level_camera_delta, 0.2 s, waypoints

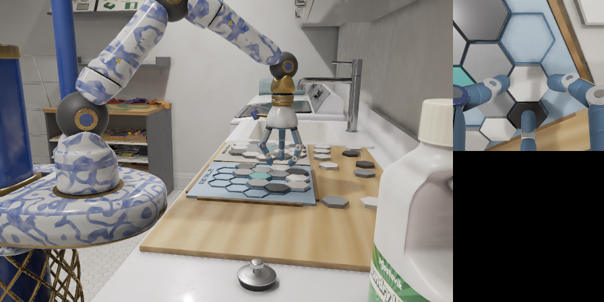R 151 273 1012, 1 100 1, 94 -1 34, 48, tips 0 -32 146, 28 16 147, -28 16 147. Base. Camera 328, 0 24 97, 100 0 0

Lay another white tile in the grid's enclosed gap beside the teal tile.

R512485484498492497495t500502500i497498499m503498499 B500500500
